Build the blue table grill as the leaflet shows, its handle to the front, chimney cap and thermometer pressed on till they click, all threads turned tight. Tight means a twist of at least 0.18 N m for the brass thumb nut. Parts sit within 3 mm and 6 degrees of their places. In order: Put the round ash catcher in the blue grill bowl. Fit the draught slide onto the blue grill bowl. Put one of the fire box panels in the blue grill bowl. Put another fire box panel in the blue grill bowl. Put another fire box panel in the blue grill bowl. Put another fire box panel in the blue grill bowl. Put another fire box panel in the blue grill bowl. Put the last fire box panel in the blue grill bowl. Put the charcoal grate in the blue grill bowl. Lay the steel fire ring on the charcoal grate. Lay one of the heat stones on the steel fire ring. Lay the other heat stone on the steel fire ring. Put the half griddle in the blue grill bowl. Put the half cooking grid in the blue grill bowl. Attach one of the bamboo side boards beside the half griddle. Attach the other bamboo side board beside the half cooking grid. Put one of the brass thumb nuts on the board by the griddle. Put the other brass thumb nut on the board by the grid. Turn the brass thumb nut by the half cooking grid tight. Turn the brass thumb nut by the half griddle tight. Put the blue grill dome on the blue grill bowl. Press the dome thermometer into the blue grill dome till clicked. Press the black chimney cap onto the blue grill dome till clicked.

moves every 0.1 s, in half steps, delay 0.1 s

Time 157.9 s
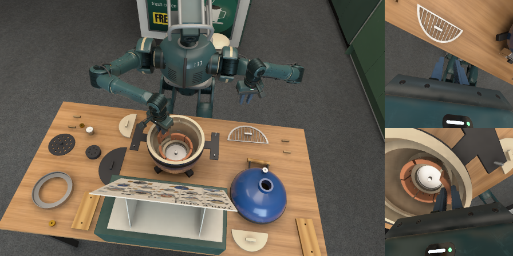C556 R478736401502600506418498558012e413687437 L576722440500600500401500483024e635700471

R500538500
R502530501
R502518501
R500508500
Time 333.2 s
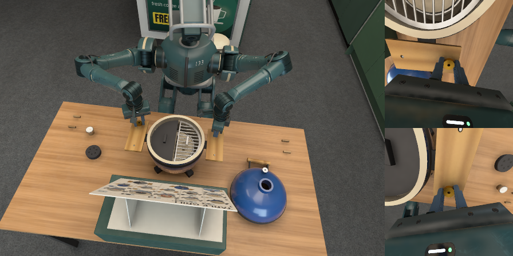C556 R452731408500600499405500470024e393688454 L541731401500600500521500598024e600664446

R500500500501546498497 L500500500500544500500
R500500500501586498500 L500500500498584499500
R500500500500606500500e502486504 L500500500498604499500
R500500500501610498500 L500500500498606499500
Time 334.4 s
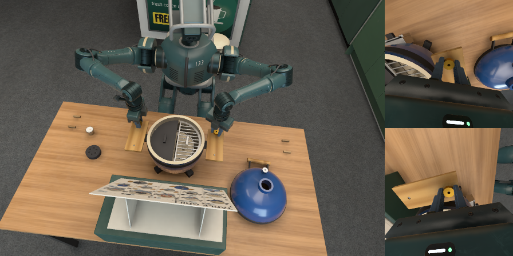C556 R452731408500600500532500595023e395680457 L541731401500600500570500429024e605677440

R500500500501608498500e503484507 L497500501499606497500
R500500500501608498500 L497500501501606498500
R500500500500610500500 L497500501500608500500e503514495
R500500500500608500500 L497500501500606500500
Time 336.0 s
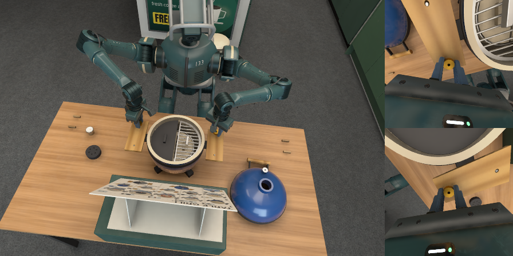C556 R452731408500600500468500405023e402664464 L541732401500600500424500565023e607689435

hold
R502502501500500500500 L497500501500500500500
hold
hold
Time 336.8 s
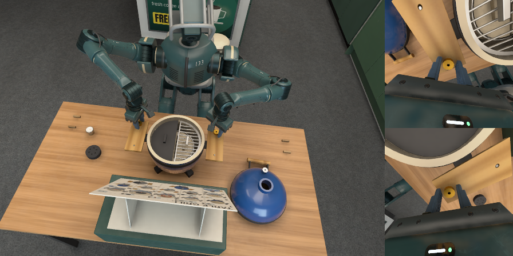C556 R452732408500600500463500407035e402664464 L541732401500600500427500568035e606689435

R500500500500492500500 L500500500500490500500
R500500500500452500500e497506498 L500500500502452501500
R500500500499410502500 L500500500501412503500
R498500499499392502500 L500500500499394502500
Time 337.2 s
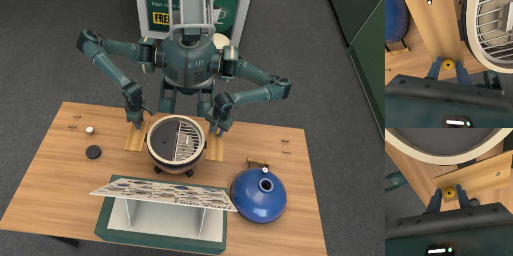C556 R452732408500600500498500400035e401665463 L541732401500600500408500539035e606688435

R498500499499388502500 L500500500502388501500e500482507
R498500499499388502500 L500500500502390501500
R500500500500388500500 L500500500502390501500
R500500500500388500500e491518492 L500500500502390501500
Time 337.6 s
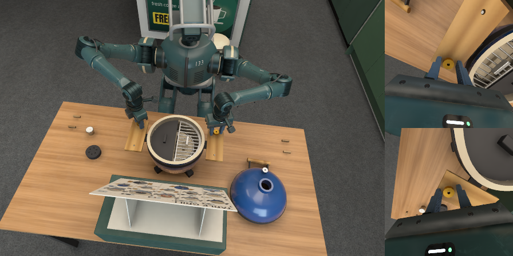C556 R452732408500600500567500426035e398670461 L541732401500600500406500466035e606686436

R500500500499388502500 L500500500500388500500
R502500501499386502500 L502500501499388502500e499482509
R500500500499388502500 L500500500501390503500
R498498499500388500500e494516494 L500500500501390503500
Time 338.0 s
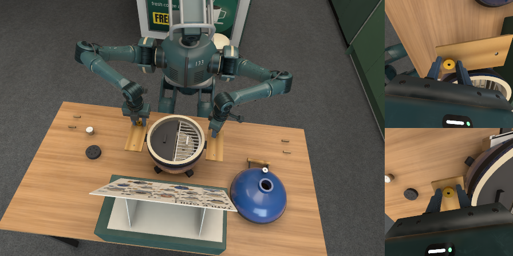C556 R452731408500600500599500512035e396676459 L541732401500600500473500404035e606682438

R500500500500386500500 L500500500502388501500
R500502500499386502500 L500500500502388501500e495478509
R500500500499386502500 L500500500500388500500
R500500500499388502500e496514495 L500500500500390500500
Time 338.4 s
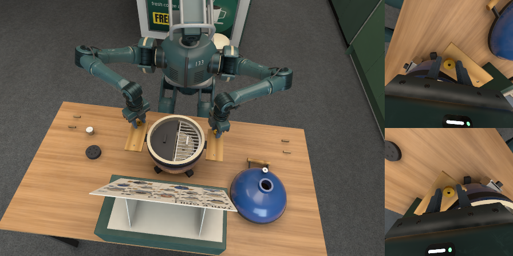C556 R452732408500600500564500577035e395679458 L541732401500600500545500411035e605679439

R500500500500386500500 L500500500501388503500
R500500500500388500500 L500500500501388503500
R500500500499388502500e498514496 L500500500500390500500e494478510
R500500500499386502500 L500500500500390500500
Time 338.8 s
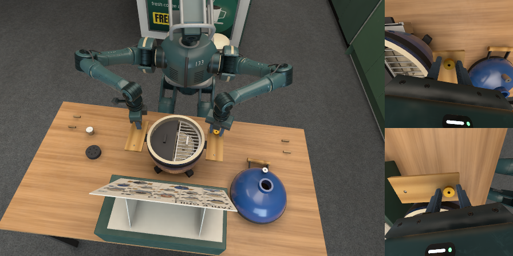C556 R452731408500600500483500599035e394683457 L541732401500600500597500475035e605675441

R500500500499386502500 L500498500502388501500
R500500500499388502500e498512496 L500500500501390503500e491476511
R500500500499388502500 L500500500499390502500
R500500500500388500500 L500500500502390501500
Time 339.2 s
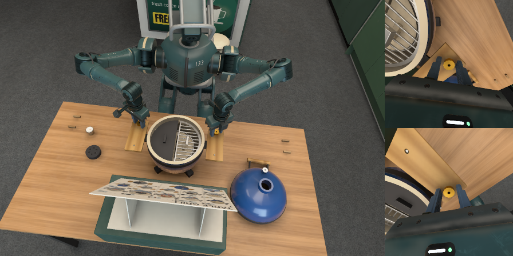C556 R452731408500600499414500551035e394686456 L541732401500600500583500555035e603670443

R500500500502388501500e498512496 L500500500502388501500
R500500500499388502500 L500500500502388501500
R500500500499394502487 L500500500499398502487e485472514
R500500500499434502500 L501500498500436500500
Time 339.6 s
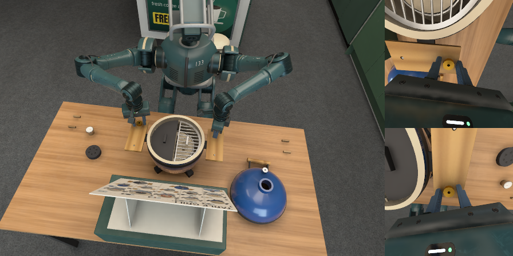C556 R452731408500600500408500460033e393689454 L541732401500600500505500600034e600663446

hold
L500500500
R500500500500500500497 L500500500500500500497
hold
R500500500500508500500 L500500500500508500500
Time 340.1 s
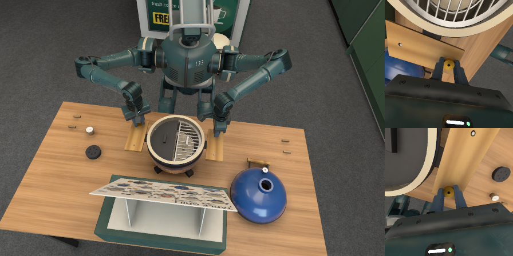C556 R452732408500600500412500452024e393690454 L541732401500600500495500600023e599662446

R500500500500550500500 L500500500500548500500
R500500500501594498500e501484505 L500500500500592500500
R500500500501612498500 L500500500498612499500
R500500500501614498500 L500500500498614499500
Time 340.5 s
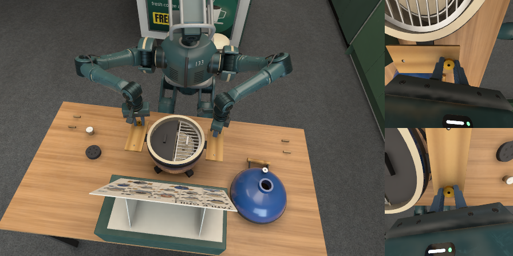C556 R452732409500600500400500509023e394687455 L541732401500600500551500586023e602667444

R500500500501614498500 L500500500498614499500
R500500500501618498500e503482507 L500500500498616499500e508520491
R500500500501616498500 L500500500499614497500
R500500500501618498500 L498500499498614499500
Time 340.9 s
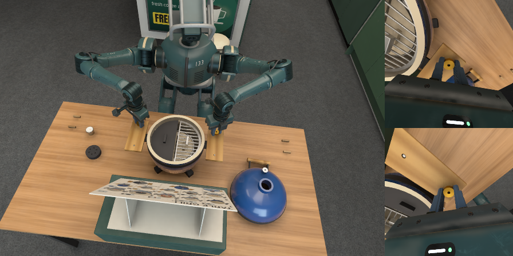C556 R452732408500600500435500576023e394685456 L541732401500600500596500527023e603671442

R500500500501616498500e503484507 L498500499500614500500
R500500500499616497500 L498500499498616499500e505518491
R500500500500616500500 L498500499498614499500
R500500500501616498500 L498500499498614499500
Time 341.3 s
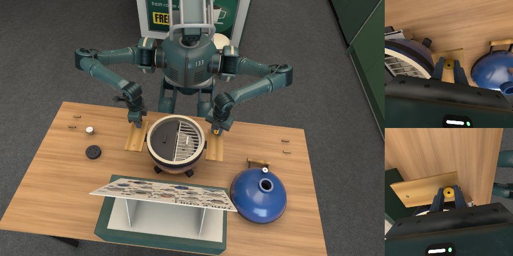C556 R452732408500600500517500599023e394682457 L541732401500600500582500443023e605676440

R500500500501616498500 L498500499498614499500e502516492
R500500500501618498500 L497500501498616499500
R500502500500618500500e506478509 L497500501498616499500
R500502500500616500500 L497500501498616499500
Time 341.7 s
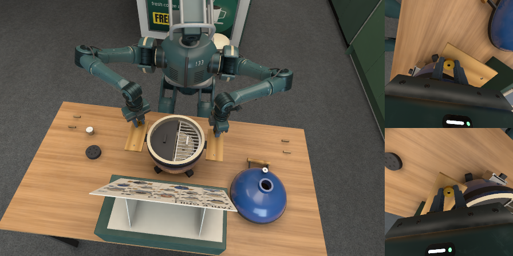C556 R452732408500600500592500539023e396677459 L541732401500600500500500400023e606681438

R500502500501616498500 L497500501498616499500e501514494
R502502501501618498500 L497500501498616499500
R502502501501616498500e509478508 L497500501498614499500
R502502501501614498500 L497500501499614497500
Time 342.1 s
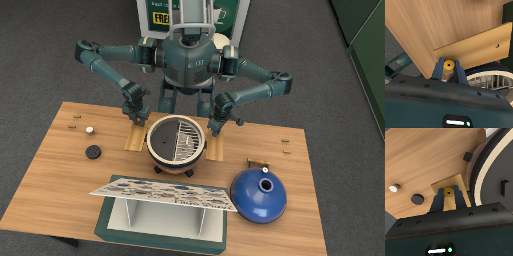C556 R452732408500600500593500463023e397674460 L541732400500600500430500429023e607684437

R502502501501614498500 L497500501501614498500e499510495
R502502501501616498500 L497500501500614500500
R502502501501616498500e514474511 L499500502498614499500
R502502501501616498500 L499500502498616499500
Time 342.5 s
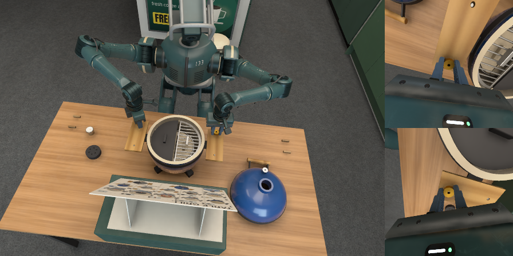C556 R452732408500600500530500405023e399669462 L541732400500600500400500508023e607687436

R502502501501616498500 L499500502501616498500e499510495
R502502501501608498500 L499500502501608498500
R502502501500566500500 L499500502498566499500
R502502501500522500500 L499500502500522500500
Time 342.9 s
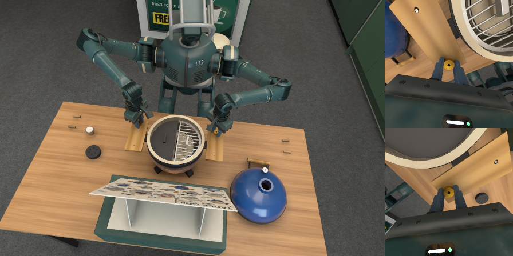C556 R452732408500600500449500414023e403662464 L541732400500600500439500579023e607690434

hold
L499500502500500500500
R500500500500500500500
hold
hold
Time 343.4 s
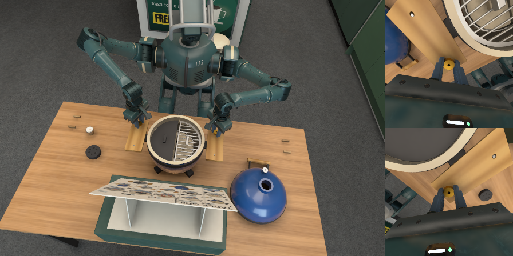C556 R452732408500600500448500415023e403662464 L541732400500600500440500580023e607690434

hold
R500500500500500500512 L499500502500500500512
hold
hold
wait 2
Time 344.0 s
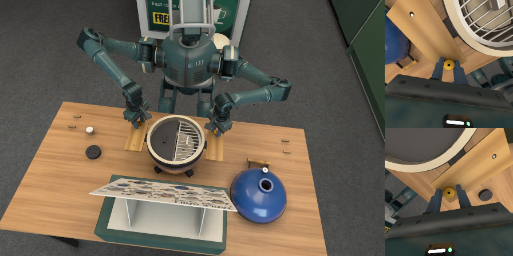C556 R452732408500600500447500415035e403662464 L541732401500600500440500580027e607690434

hold
R500500500500496500500 L500500500500496500500
R500500500500458500500 L500500500500460500500
R502502501500412500500 L500500500502414501500
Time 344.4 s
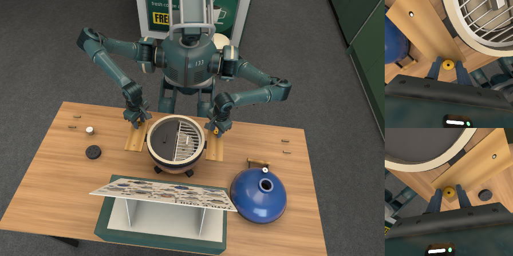C556 R452732408500600500448500414035e403662464 L541732401500600500439500579035e607690434

R500502500500390500500 L500500500502390501500
R500500500499386502500 L501500498502386501500e501486505
R500500500499384502500 L500500500499386502500
R500500500499384502500e491520492 L500500500499386502500e500482507
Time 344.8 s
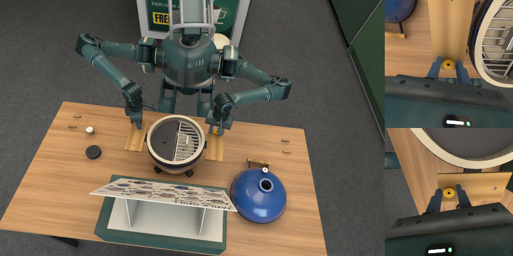C556 R452732408500600500521500402035e399668462 L541732401500600500401500517035e607688435

R500500500500384500500 L500502500502386501500
R500500500500384500500 L500500500502386501500
R500500500499384502500e492520493 L500500500501384503500e499484506
R500500500499384502500 L500500500501384503500
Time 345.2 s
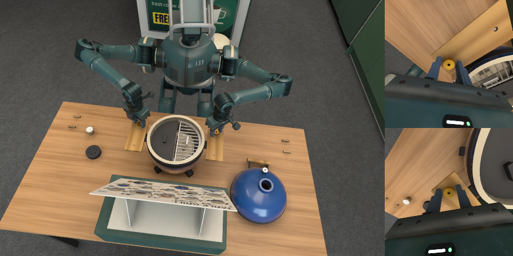C556 R452732408501600500594500465035e397674460 L541732401500600500431500427035e606684437

R500500500499384502500 L500500500502386501500
R501500498500384500500e494516494 L500500500502386501500e496480507
R500500500500386500500 L500500500499386502500
R500500500499386502500 L500498500499386502500
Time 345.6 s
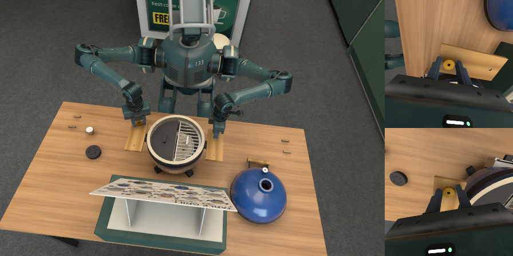C556 R452732408500600500591500541035e396677458 L541732401500600501501501400035e606681438

R500502500499384502500e496514495 L500500500502386501500
R500500500499382502500 L500500500502386501500
R500498500499386502500 L500500500502386501500e495478509
R500500500500384500500 L500500500501384503500
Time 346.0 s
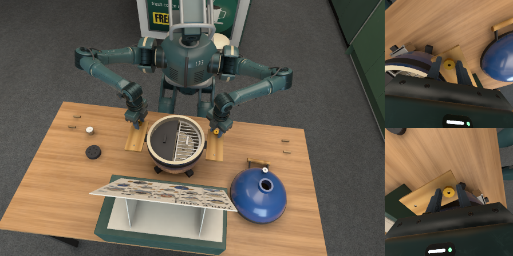C556 R452732408500600500516500599035e394682457 L541732401500600500583500445035e605676440

R500500500500384500500 L500500500499386502500
R500500500499384502500e498514496 L500500500500384500500e492476509
R500500500499382502500 L500500500502384501500
R500500500499382502500 L500498500502384501500
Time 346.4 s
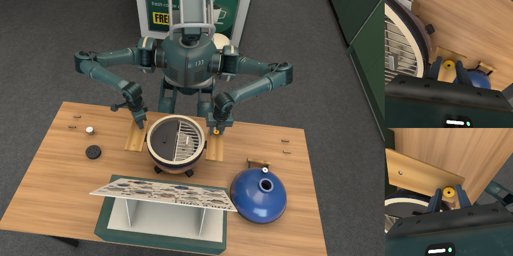C556 R452732408500600500443501582035e394685456 L541732401500600500598500518035e604673441

R500502500499386502500e500510496 L500500500502386501500e488476512
R500500500499386502500 L500500500499386502500
R500498500499382502500 L500500500499384502500
R498500499501388503487 L500500500502390501487
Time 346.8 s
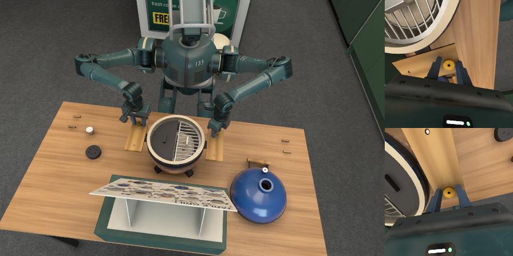C556 R452732408500600499400500507035e393688455 L541732401500600500548500588035e602668444

R500502500501424503500e499504497 L500500500502426501500
R500500500500472500500 L500500500500472500500
hold
R500500500500500500500 L500500500500500500496
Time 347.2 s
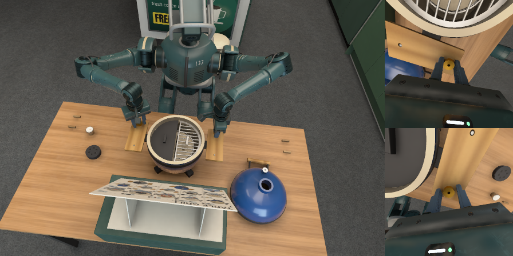C556 R452732408500600500412500453034e393689454 L541732401500600500495500600024e600664445

hold
R500500500500504500496 L500500500500504500500
R500500500500540500500 L500500500500540500500
R500500500500586500500 L500500500500586500500e509516494
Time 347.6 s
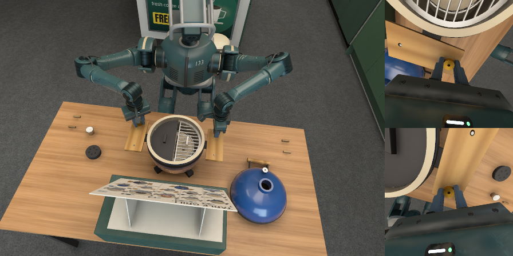C556 R452732408500600500411500454024e393689454 L541732401500600500496500600024e600665445

R500500500501608498500 L500500500498608499500
R500500500501614498500e500484507 L500500500499614497500
R500500500501616498500 L500500500499614497500
R500500500499616497500 L500500500498614499500
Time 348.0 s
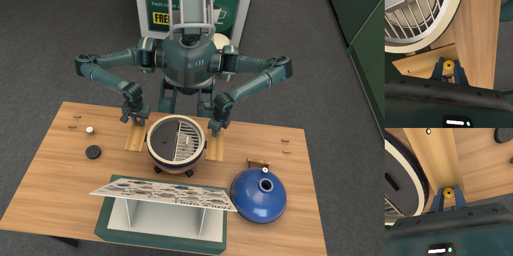C556 R452732408500600500404500527024e394687455 L541732401500600500566500576024e602669443

R500500500499616497500e500484507 L500500500500614500500e510520492
R502502501501616498500 L498500499500614500500
R502502501501616498500 L498500499498614499500
R502502501501616498500e503484507 L498500499498616499500
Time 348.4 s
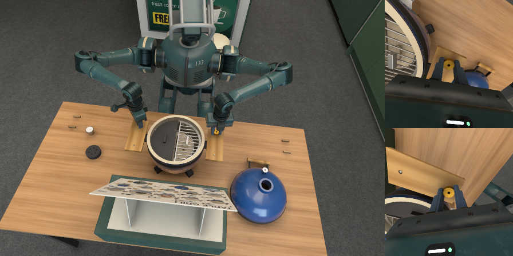C556 R452732408500600500460500592024e394684456 L541732401500600500600500499023e605674441

R502502501501616498500 L498500499498616499500e504516493
R500502500501616498500 L498500499500614500500
R500502500501616498500 L498500499498614499500
R500502500501618498500 L497500501498616499500e501516494
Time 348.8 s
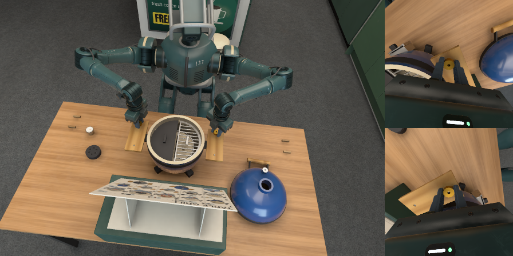C556 R452732408500600500555500584024e395680458 L541732401500600500555500416023e606680438

R500502500501616498500e506480509 L497500501498614499500
R500502500500616500500 L497502501498614499500
R500502500500616500500 L497502501498614499500
R502502501501616498500 L497502501501616498500e500512493
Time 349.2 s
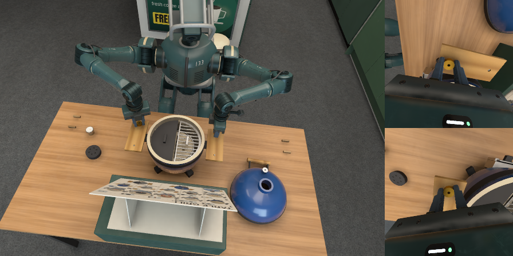C556 R452732408500600500598500521024e396676459 L542732400500600500482500402023e606683437

R502502501501616498500 L497502501499616497500
R502502501501618498500e511476509 L497502501498616499500
R502502501501616498500 L497502501500614500500
R500502500501616498500 L497502501500616500500e500512496
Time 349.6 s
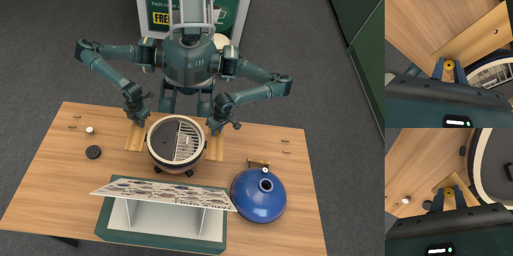C556 R452732408500600500578500438024e397672460 L541732400500600500413500451023e607686436

R501502498501616498500 L499502502498616499500
R500502500501616498500 L499502502499614497500
R500502500500618500500e517472510 L499502502499616497500
R500502500500614500500 L499500502501612498500
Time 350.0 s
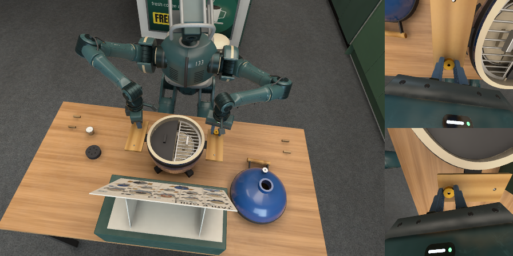C556 R452732408500600500501500400023e400667462 L541732400500600500407500535023e607689435

R499502502501576498500 L499500502500576500500
R499502502501528498500 L499500502500530500500e500498500
hold
hold
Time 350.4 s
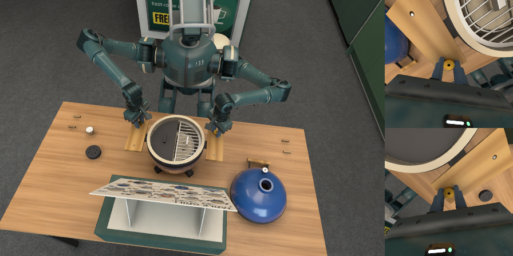C556 R452732408500600500447500415023e402663464 L541732400500600500440500580023e607691434

R500500500500500500500
hold
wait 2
R500500500500500500512 L499500502500500500512
hold
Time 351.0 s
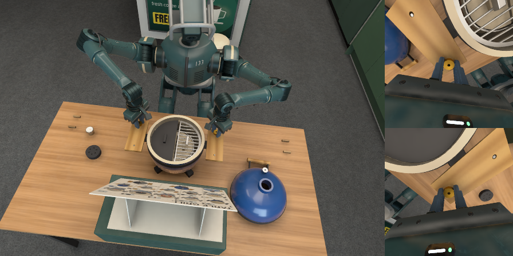C556 R452732408500600500447500415025e402663464 L541732400500600500440500580024e607691434

hold
hold
hold
R499500502500470500500 L500500500500470500500
R499500502499424502500 L500500500500422500500
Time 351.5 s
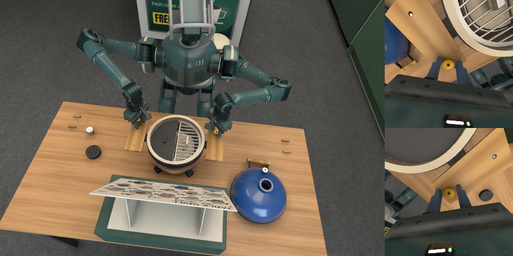C556 R452732408500600500455500411035e402664463 L541732401500600500433500574035e607690434

R500502500499398502500 L500500500502394501500
R500502500500394500500 L500500500502388501500e500486504
R500500500500390500500 L501500498502384501500
R500500500499390502500e492518493 L498500499501384503500e500484507
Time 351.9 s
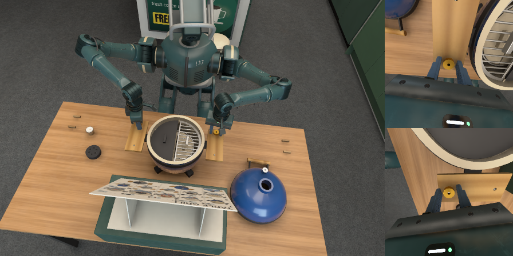C556 R452732409501600500523500403035e399668462 L541732401500600500401500511035e607689435

R500500500499392502500 L500500500501386503500
R500500500499390502500 L502500501500386500500
R498500499499390502500 L500500500500386500500e499482506
R500500500499390502500 L500502500502384501500
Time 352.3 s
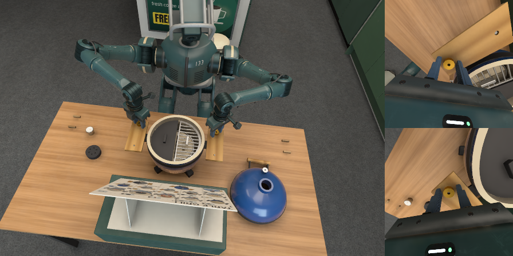C556 R452732408500600500587500451035e397673460 L541732401500600500428500431035e607686436

R500500500500390500500e494516494 L500500500501384503500
R500500500500390500500 L500500500501386503500
R500500500499390502500 L500500500502386501500e499484506
R500500500499390502500 L500500500502384501500
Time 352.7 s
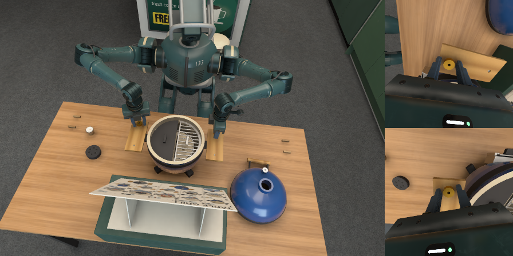C556 R452732408500600500595500532035e396677459 L541732401500600500507500400035e606682437

R500500500500392500500 L498500499500386500500e496478507
R500500500500390500500 L500500500500386500500
R500500500499388502500e498512496 L500500500501384503500
R500502500499390502500 L500500500501384503500
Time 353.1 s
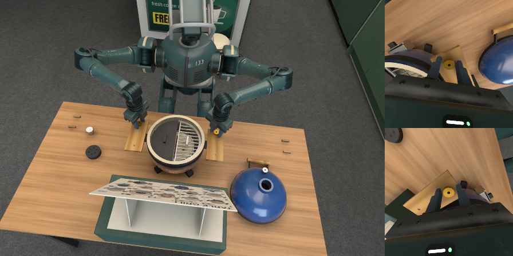C556 R452732409500600500539500592035e394681457 L541732401500600500581500441035e605678439

R500500500499390502500 L500500500500384500500e494476510
R498500499500392500500 L500500500500386500500
R500500500500392500500e498510496 L500500500502386501500
R501500498499390502500 L500500500501386503500
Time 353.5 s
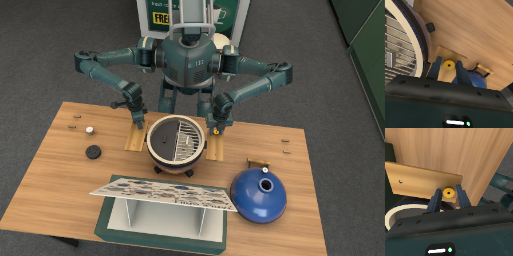C556 R452732408501600500450500586035e394685456 L541732401500600500594500535035e604673441

R500500500499388502500 L500500500501384503500
R500500500499392502500 L500500500502386501500e488474512
R500500500499392502500 L500500500502386501500
R500500500499390502487e500510496 L499500502500386500487
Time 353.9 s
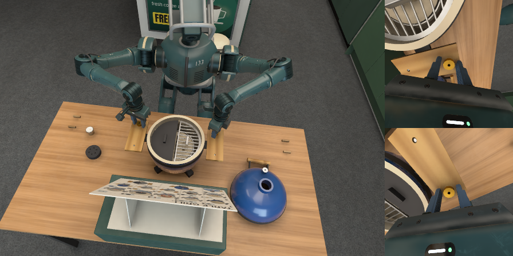C556 R452732408500600499405500530035e393687455 L541732400500600500543500590035e603669443

R500500500500418500500 L500500500500416500500
R500500500500464500500 L500500500500462500500
hold
R500500500502500501497 L500500500500500500497
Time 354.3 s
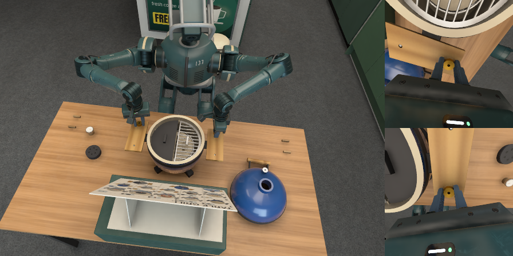C556 R452732408501600500401501483024e393689454 L541732401500600500495500600024e601665445

hold
hold
R500500500500520500500 L500500500500530500500
R500500500500550500500 L500500500500578500500
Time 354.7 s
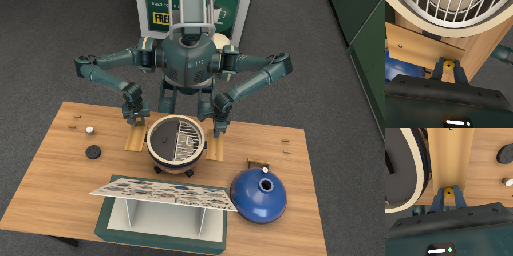C556 R452732408500600500401500485023e393689454 L541732401500600500498500600024e601665445

R500500500500570500500e500490504 L500500500500608500500
R500500500500574500500 L500502500498614499500
R500500500500574500500 L500502500498614499500e507518492
R500500500500574500500 L500502500499614497500
